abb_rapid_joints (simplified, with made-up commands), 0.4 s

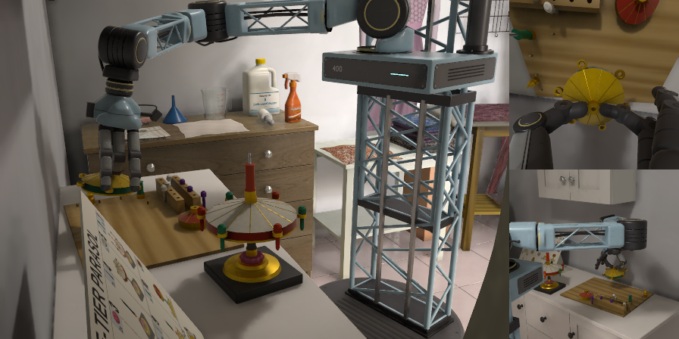R joints 57 91 84 96 -101 78 -38, 805 -156 946, 19 -5 -98, 20 98 -1, 17, tips 0 -22 158, 30 105 171, 0 18 160, -30 105 171. Torso joints 639. Base. Camera 1204 899 1283, -58 -76 -30, -79 61 -2
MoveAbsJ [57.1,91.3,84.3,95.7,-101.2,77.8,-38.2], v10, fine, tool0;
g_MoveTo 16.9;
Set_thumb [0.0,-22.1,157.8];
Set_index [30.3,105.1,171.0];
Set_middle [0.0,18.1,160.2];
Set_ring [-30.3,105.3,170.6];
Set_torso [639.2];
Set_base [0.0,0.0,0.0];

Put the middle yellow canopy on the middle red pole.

MoveAbsJ [57.2,89.0,86.2,108.7,-107.8,76.3,-27.4], v300, fine, tool0;
g_MoveTo 1.9;
Set_thumb [0.0,-20.2,157.0];
Set_index [30.3,105.1,170.9];
Set_middle [0.0,15.1,158.4];
Set_ring [-30.3,106.0,170.5];
